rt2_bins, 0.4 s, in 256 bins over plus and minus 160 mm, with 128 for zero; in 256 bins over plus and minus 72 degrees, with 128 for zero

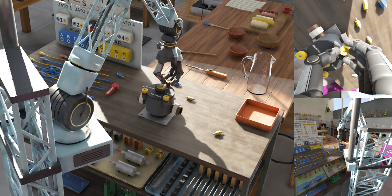R 640 255 972, 0 0 -100, 100 -6 0, 22, tips 0 -19 175, 30 11 175, 0 26 179, -30 11 175. Base. Camera -321 -1158 2010, 43 71 -56, 87 -50 4

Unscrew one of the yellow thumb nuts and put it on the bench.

0 129 127 128 128 128 202 244 128 125 130 128 130 129 128 131 130 128 131 129 128 128 128
